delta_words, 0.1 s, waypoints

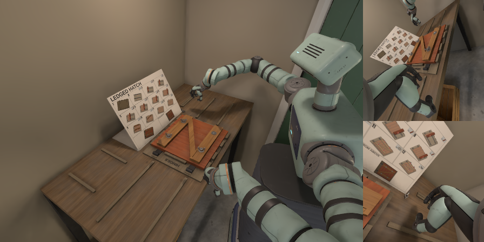R 95 597 1013, 1 100 -1, -67 1 75, 16, tips 13 19 91, 14 60 92, 5 37 63. L 112 591 403, 0 100 0, 38 0 -92, 27, tips 13 -12 91, 13 -67 91, 6 -37 62. Base. Camera 713, 1 60 80, 100 -1 0

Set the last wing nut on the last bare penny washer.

R left 27 down 24 away 12 tipaway 1 cw 13 open 1t500500500i499500500m500500500 L right 0 close 1t501500500i500500500m500500500 B500500500
